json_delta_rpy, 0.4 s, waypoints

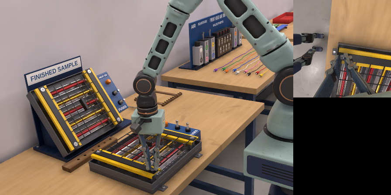R 413 162 94, 0 0 -100, 90 43 0, 13. Base. Camera -240 946 714, 60 -72 -36, -79 -61 -8

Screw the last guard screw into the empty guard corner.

{"arm": {"position": {"x": 0.2, "y": -0.1, "z": -7.9}, "rotation": {"roll": -0.1, "pitch": 0.0, "yaw": 18.2}, "grip": 0.00}, "base": {"forward": 0.1, "left": 0.1, "turn_left": 0.0}}
